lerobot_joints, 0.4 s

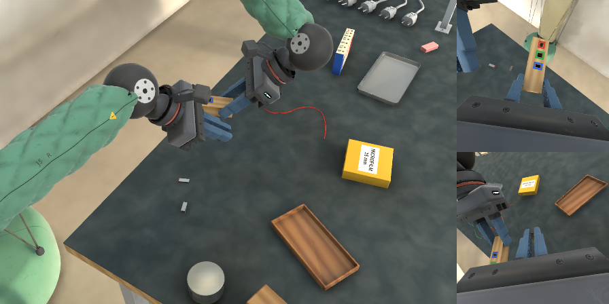R joints 86 20 -86 98 56 -54 -120, 856 198 178, 53 52 -67, 52 -82 -23, 7. L joints 104 41 -117 74 144 -102 53, 813 295 151, -65 -34 -68, -44 90 -3, 36. Torso joints 583. Camera 1133 -368 811, -29 61 -74, 90 44 2
{"right_j1.pos": 85.9, "right_j2.pos": 20.0, "right_j3.pos": -85.7, "right_j4.pos": 97.8, "right_j5.pos": 55.9, "right_j6.pos": -53.9, "right_j7.pos": -119.7, "right_grip.pos": 7, "left_j1.pos": 103.8, "left_j2.pos": 40.5, "left_j3.pos": -117.5, "left_j4.pos": 74.2, "left_j5.pos": 144.1, "left_j6.pos": -102.2, "left_j7.pos": 53.4, "left_grip.pos": 32, "t1.pos": 583.2}

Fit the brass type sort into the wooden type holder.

{"right_j1.pos": 78.6, "right_j2.pos": 22.4, "right_j3.pos": -82.3, "right_j4.pos": 111.1, "right_j5.pos": 20.8, "right_j6.pos": -48.2, "right_j7.pos": -112.7, "right_grip.pos": 0, "left_j1.pos": 102.5, "left_j2.pos": 45.4, "left_j3.pos": -113.2, "left_j4.pos": 81.5, "left_j5.pos": 148.8, "left_j6.pos": -91.1, "left_j7.pos": 71.5, "left_grip.pos": 0, "t1.pos": 582.0}
